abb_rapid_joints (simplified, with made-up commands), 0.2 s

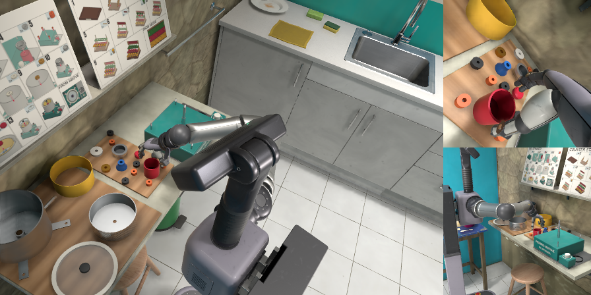R joints 121 73 55 125 -113 -54 49, 471 -189 87, 0 0 -100, 98 20 0, 71, tips 12 -3 104, 20 81 105, 5 81 105, -9 34 55. Torso joints 754. Base. Camera -66 347 1020, 31 -60 -74, -79 -60 16
MoveAbsJ [120.8,73.1,55.5,125.4,-113.4,-53.8,49.1], v10, fine, tool0;
g_MoveTo 71.1;
Set_thumb [12.3,-2.9,104.3];
Set_index [20.4,80.8,104.8];
Set_middle [5.0,80.7,105.4];
Set_ring [-8.6,33.8,55.1];
Set_torso [754.3];
Set_base [0.0,0.0,0.0];

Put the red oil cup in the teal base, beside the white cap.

MoveAbsJ [118.6,72.4,54.2,125.1,-116.7,-51.6,51.2], v60, fine, tool0;
g_MoveTo 59.2;
Set_thumb [12.3,3.4,104.3];
Set_index [20.3,73.3,104.9];
Set_middle [5.0,76.3,104.4];
Set_ring [-8.6,33.8,54.5];
